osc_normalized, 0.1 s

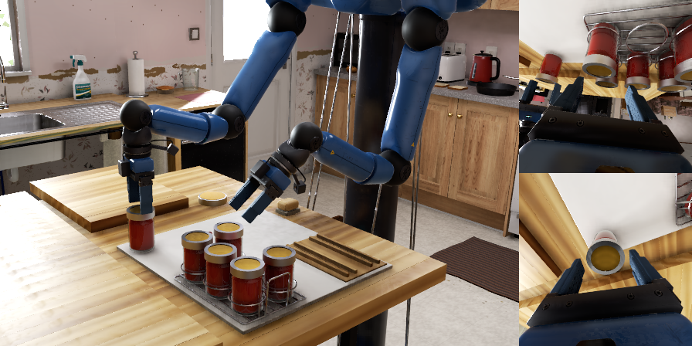R 642 -248 132, 0 1 -100, 39 92 1, 83. L 575 26 162, 62 -35 -70, 50 87 1, 76. Base. Camera 1599 868 669, -75 -58 -30, -62 79 1

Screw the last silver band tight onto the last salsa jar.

[0.003, 0.000, -0.003, 0.001, 0.000, 0.324, -0.76, 0.003, -0.171, -0.006, -0.003, -0.006, -0.047, -0.62, 0.000, 0.000, 0.000]
